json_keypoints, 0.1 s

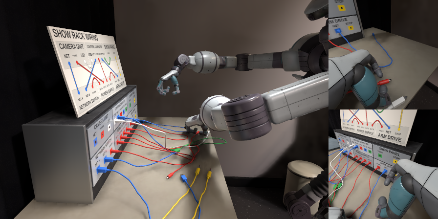R 782 -350 1004, -15 45 -88, 94 34 1, 21, tips 24 29 134, 25 87 135, 9 54 93. L 618 -259 798, -17 -42 -89, -92 39 0, 14, tips 25 -33 132, 26 -81 135, 9 -54 92. Base. Camera 698 960 1275, 8 -96 -26, -100 -8 -1
{"right": {"points": [799.6, -403.2, 1109.6, 762.2, -356.7, 1003.4, 801.1, -342.5, 1004.0], "thumb": [24.2, 28.9, 133.6], "index": [25.1, 87.1, 135.2], "middle": [8.7, 54.1, 92.9]}, "left": {"points": [638.7, -208.9, 905.3, 602.2, -252.4, 798.2, 633.3, -265.7, 798.4], "thumb": [24.8, -33.5, 131.9], "index": [25.9, -81.2, 134.6], "middle": [9.0, -54.4, 92.3]}, "base": [0.0, 0.0, 0.000]}

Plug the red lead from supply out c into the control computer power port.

{"right": {"points": [800.8, -403.9, 1108.2, 763.2, -357.4, 1002.1, 802.2, -343.2, 1002.7], "thumb": [24.2, 28.7, 133.6], "index": [25.1, 87.7, 135.1], "middle": [8.7, 54.1, 93.0]}, "left": {"points": [638.7, -209.1, 900.1, 606.8, -254.5, 793.0, 629.1, -264.0, 793.1], "thumb": [24.8, -40.0, 131.0], "index": [26.9, -72.0, 132.2], "middle": [8.9, -53.4, 88.3]}, "base": [0.1, -0.1, 0.000]}
